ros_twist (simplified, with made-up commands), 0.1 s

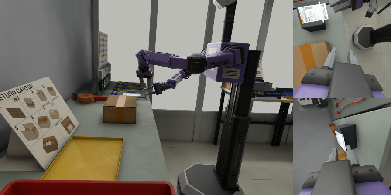R 574 -87 102, 94 9 -34, -34 -3 -94, 30. L 566 123 194, -12 -41 -91, -96 26 1, 40. Base. Camera 519 1371 438, 3 -97 -25, -100 -4 5

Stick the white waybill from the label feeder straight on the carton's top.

right_twist: {linear: {x: 0.090, y: 0.010, z: -0.036}, angular: {x: 0.00, y: 0.00, z: 0.00}}
right_gripper: {position: 0.030}
left_twist: {linear: {x: 0.000, y: 0.000, z: 0.000}, angular: {x: 0.00, y: 0.00, z: 0.00}}
left_gripper: {position: 0.040}
cmd_vel: {linear: {x: 0.000, y: 0.000}, angular: {z: 0.00}}
